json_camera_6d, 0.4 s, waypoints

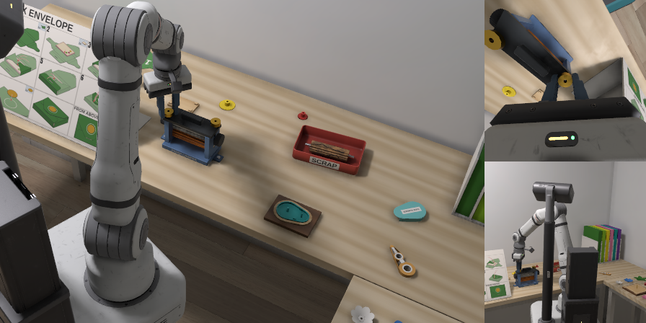R -191 -131 1660, -6 70 71, -91 26 -33, 26. Base. Camera 1205, 6 -71 -70
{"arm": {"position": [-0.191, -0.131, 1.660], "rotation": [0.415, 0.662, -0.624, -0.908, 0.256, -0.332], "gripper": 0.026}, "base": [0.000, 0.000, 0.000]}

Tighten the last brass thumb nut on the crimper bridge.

{"arm": {"position": [-0.191, -0.131, 1.661], "rotation": [-0.443, 0.617, -0.651, -0.895, -0.350, 0.277], "gripper": 0.013}, "base": [0.000, 0.000, 0.000]}
